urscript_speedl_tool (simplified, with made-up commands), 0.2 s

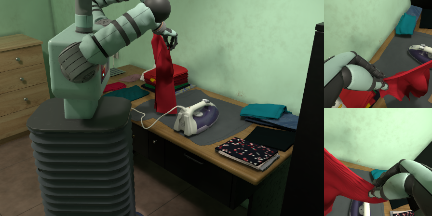R 32 379 1462, 0 95 32, 96 -10 28, 0, tips 13 36 105, 19 45 106, 3 42 105. L -28 336 1635, -11 96 -25, -87 -22 -44, 0, tips 13 -35 106, 20 -44 106, 4 -36 104. Camera 788, 0 42 91, 100 1 0

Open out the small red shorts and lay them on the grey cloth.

right: speedl(in_tool([0.038, -0.053, -0.033, 0.20, -0.04, 0.16]), a=5)
right: rq_move(255)
right: set_thumb([0.000, 0.000, 0.000])
right: set_index([0.000, 0.000, 0.000])
right: set_middle([0.000, 0.000, 0.000])
left: speedl(in_tool([-0.036, 0.086, -0.027, -0.20, -0.02, -0.20]), a=5)
left: rq_move(255)
left: set_thumb([0.000, 0.000, 0.000])
left: set_index([0.000, 0.000, 0.000])
left: set_middle([0.000, 0.000, 0.000])
